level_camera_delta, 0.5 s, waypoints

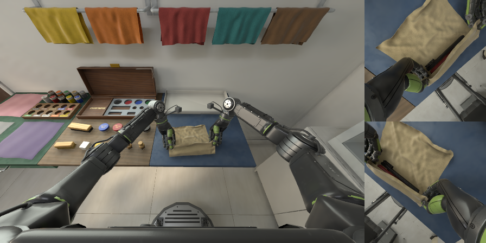R 167 565 337, -17 50 -85, -24 82 52, 0, tips 15 46 122, 22 56 125, 4 53 124, -13 51 122, -28 53 110. L -55 569 317, 14 50 -86, -24 -82 -52, 0, tips 15 -45 122, 21 -57 125, 4 -54 124, -13 -52 122, -27 -53 109. Base. Head 0 49. Camera 1405, 0 75 66, 100 0 0

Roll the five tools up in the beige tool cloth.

R502495497500500500517t500484502i500507501m500509501r500512500l501510500 L498496497500500500517t500515503i500493500m500492501r500490499l499489500
